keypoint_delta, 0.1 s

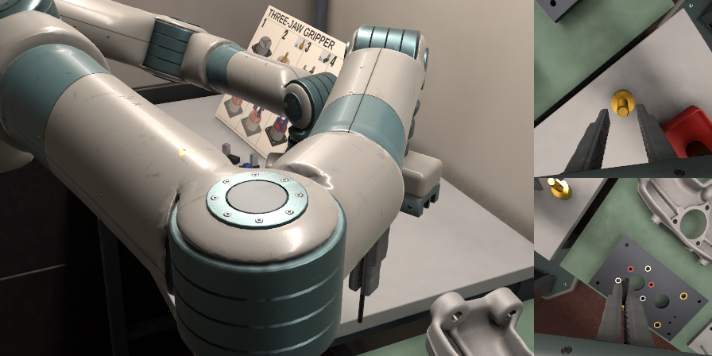R 118 497 673, 0 100 0, 81 0 -59, 4. L 70 643 929, 0 100 0, -100 0 9, 40. Base. Camera 735, 1 48 88, 100 -1 0

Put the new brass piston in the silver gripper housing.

R500500499504500498497500504 L500505500500500499500500499 B500500500
